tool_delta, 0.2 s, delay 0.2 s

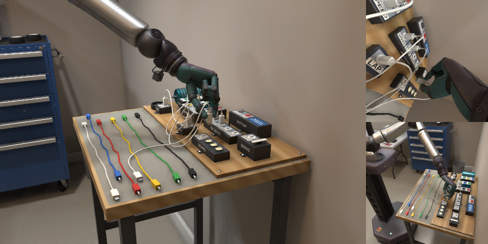R 61 276 825, 20 72 -66, 95 3 32, 1, tips 18 35 124, 16 58 125, 7 44 63, -10 43 56, -22 42 51. Base. Camera 1190, -1 34 94, 100 2 0

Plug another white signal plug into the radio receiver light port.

R519499512492493497499t500520492i503479491m500500500r500500500l500500500 B500500500
